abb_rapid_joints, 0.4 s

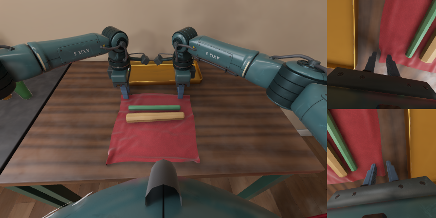R joints 80 11 -82 59 -102 90 -43, 572 -66 20, 0 -1 -100, 100 1 0, 28. L joints 86 24 -94 69 -92 84 -44, 566 145 23, 0 1 -100, -100 -3 0, 28. Torso joints 330. Base. Head 0 48. Camera 108 0 436, 67 0 -74, 0 -100 0
T_ROB_R: MoveAbsJ [79.8,11.1,-82.2,58.6,-101.8,90.2,-43.5], vmax, fine, tool0;
T_ROB_R: g_MoveTo 28.0;
T_ROB_L: MoveAbsJ [86.4,24.2,-94.2,68.6,-91.5,84.1,-43.8], vmax, fine, tool0;
T_ROB_L: g_MoveTo 28.0;
Set_torso [330.1];
Set_base [0.0,0.0,0.0];
Set_head [0.0,48.0];

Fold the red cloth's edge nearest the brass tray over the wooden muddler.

T_ROB_R: MoveAbsJ [78.8,11.2,-82.7,58.8,-102.3,89.1,-43.4], vmax, fine, tool0;
T_ROB_R: g_MoveTo 25.8;
T_ROB_L: MoveAbsJ [85.1,24.5,-94.7,69.4,-92.2,82.8,-43.2], vmax, fine, tool0;
T_ROB_L: g_MoveTo 25.7;
Set_base [-0.1,0.0,0.0];
